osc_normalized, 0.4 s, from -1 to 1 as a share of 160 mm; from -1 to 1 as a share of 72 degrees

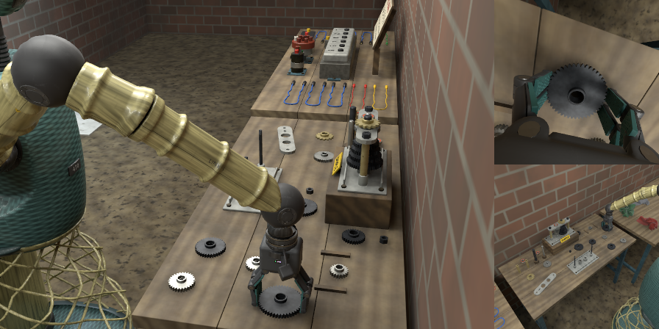R 815 -279 12, -1 1 -100, -100 0 1, 89. Base. Camera 971 -1181 784, -21 87 -44, 97 23 -3

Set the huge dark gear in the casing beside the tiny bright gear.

[-0.082, 0.233, 0.241, 0.000, 0.000, 0.000, -0.33, 0.000, 0.000, 0.000]
